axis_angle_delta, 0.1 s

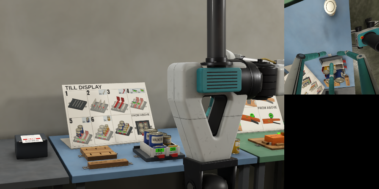R 458 -288 948, 12 26 -96, -65 75 12, 45, tips 0 -28 200, 25 14 199, -25 14 200. Base. Camera -892 672 1298, 88 -44 -14, -45 -89 2

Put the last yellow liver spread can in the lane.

position: -2.2 -6.6 -1.0; rotation: 0.05 0.99 -0.15 5.1; gripper: 4.4; thumb: 0.0 0.0 0.0; index: 0.0 0.0 0.0; middle: 0.0 0.0 0.0
base: 0.0 0.0 0.0
